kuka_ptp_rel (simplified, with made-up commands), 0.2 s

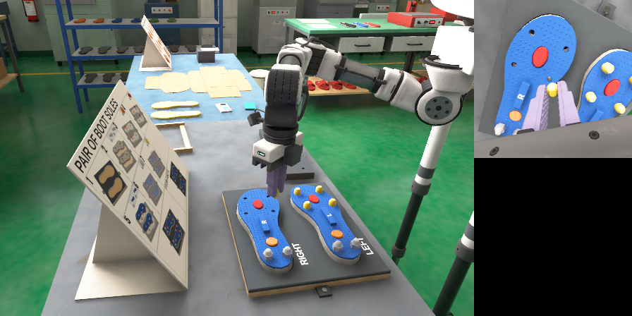R joints 20 104 -86 100 -76 92 121, 672 263 90, 0 -1 -100, -65 -76 1, 14. Torso joints 575. Base. Camera 743 902 510, 2 -88 -48, -100 -3 2

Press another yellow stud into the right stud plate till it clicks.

PTP_REL {A1 -0.94, A2 -0.69, A3 -1.16, A4 -0.36, A5 -0.90, A6 -0.88, A7 0.31}
GRIP(0.5)
